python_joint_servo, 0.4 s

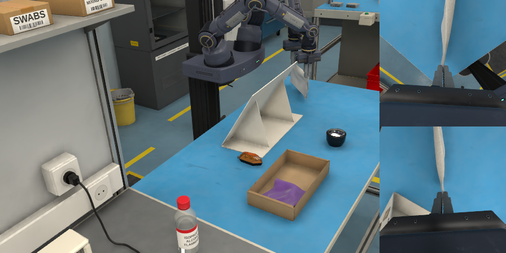R joints -10 55 17 86 -40 56 -87, 508 -32 137, 0 0 -100, 71 70 0, 2. L joints -20 35 -4 121 -31 34 -1, 368 114 137, 0 0 -100, -71 -70 0, 2. Torso joints 587. Base. Camera 1250 -1804 880, -58 67 -47, 78 62 -8
right.servo_j([-0.168, 0.960, 0.294, 1.494, -0.705, 0.976, -1.511])
right.gripper.move(0.002)
left.servo_j([-0.344, 0.609, -0.070, 2.119, -0.549, 0.587, -0.019])
left.gripper.move(0.002)
torso.move(0.587)
base.move(0.000, 0.000, 0.000)

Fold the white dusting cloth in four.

right.gripper.move(0.000)
left.gripper.move(0.000)
